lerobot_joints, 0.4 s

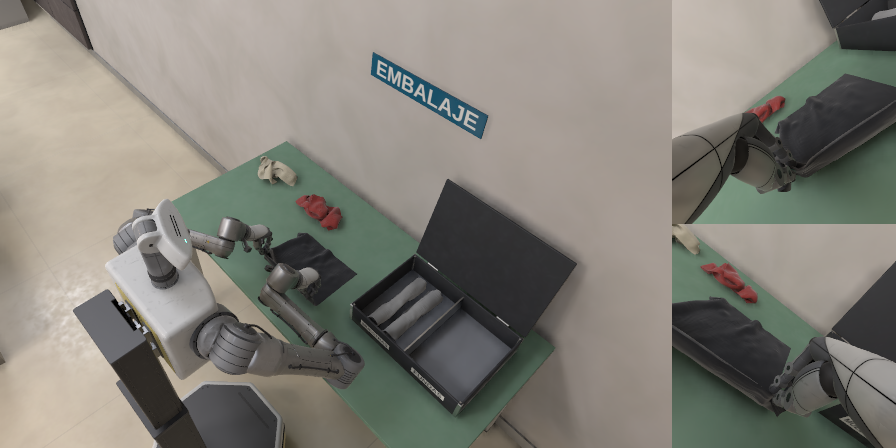R joints 40 29 -74 126 7 -101 88, 499 -27 104, 3 0 -100, 100 -1 3, 0, tips 17 42 135, 29 52 135, 6 54 136, -11 51 132. L joints 17 51 -49 135 9 -83 68, 500 228 102, 4 1 -100, -100 1 -4, 0, tips 17 -42 135, 26 -56 136, 7 -58 135, -11 -52 132. Torso joints 792. Base. Camera -154 -811 1603, 47 47 -75, 72 -69 2
{"right_j1.pos": 40.4, "right_j2.pos": 29.3, "right_j3.pos": -73.8, "right_j4.pos": 125.7, "right_j5.pos": 7.1, "right_j6.pos": -101.3, "right_j7.pos": 88.3, "right_grip.pos": 0, "right_thumb_x.pos": 17.1, "right_thumb_y.pos": 42.4, "right_thumb_z.pos": 134.7, "right_index_x.pos": 28.7, "right_index_y.pos": 51.5, "right_index_z.pos": 134.9, "right_middle_x.pos": 6.1, "right_middle_y.pos": 54.0, "right_middle_z.pos": 135.8, "right_ring_x.pos": -11.2, "right_ring_y.pos": 51.2, "right_ring_z.pos": 131.6, "left_j1.pos": 17.0, "left_j2.pos": 51.5, "left_j3.pos": -49.3, "left_j4.pos": 134.6, "left_j5.pos": 8.9, "left_j6.pos": -82.7, "left_j7.pos": 68.0, "left_grip.pos": 0, "left_thumb_x.pos": 17.1, "left_thumb_y.pos": -41.9, "left_thumb_z.pos": 134.7, "left_index_x.pos": 26.1, "left_index_y.pos": -55.9, "left_index_z.pos": 136.3, "left_middle_x.pos": 7.5, "left_middle_y.pos": -57.5, "left_middle_z.pos": 134.9, "left_ring_x.pos": -11.5, "left_ring_y.pos": -51.8, "left_ring_z.pos": 131.7, "t1.pos": 792.3, "forward.pos": 0.0, "left.pos": 0.0, "turn_left.pos": 0.0}

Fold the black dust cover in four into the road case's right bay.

{"right_j1.pos": 36.7, "right_j2.pos": 28.9, "right_j3.pos": -78.3, "right_j4.pos": 126.8, "right_j5.pos": 2.6, "right_j6.pos": -101.8, "right_j7.pos": 90.7, "right_grip.pos": 0, "right_thumb_x.pos": 21.1, "right_thumb_y.pos": 73.3, "right_thumb_z.pos": 121.2, "right_index_x.pos": 20.5, "right_index_y.pos": 38.0, "right_index_z.pos": 128.7, "right_middle_x.pos": 5.9, "right_middle_y.pos": 44.8, "right_middle_z.pos": 130.3, "right_ring_x.pos": -11.2, "right_ring_y.pos": 51.1, "right_ring_z.pos": 131.6, "left_j1.pos": 11.7, "left_j2.pos": 51.9, "left_j3.pos": -51.9, "left_j4.pos": 135.7, "left_j5.pos": 3.8, "left_j6.pos": -80.8, "left_j7.pos": 69.4, "left_grip.pos": 0, "left_thumb_x.pos": 21.0, "left_thumb_y.pos": -71.8, "left_thumb_z.pos": 120.8, "left_index_x.pos": 20.6, "left_index_y.pos": -38.1, "left_index_z.pos": 128.0, "left_middle_x.pos": 6.3, "left_middle_y.pos": -48.7, "left_middle_z.pos": 130.7, "left_ring_x.pos": -11.5, "left_ring_y.pos": -51.7, "left_ring_z.pos": 131.3, "t1.pos": 792.4, "forward.pos": 0.0, "left.pos": 0.0, "turn_left.pos": 0.0}
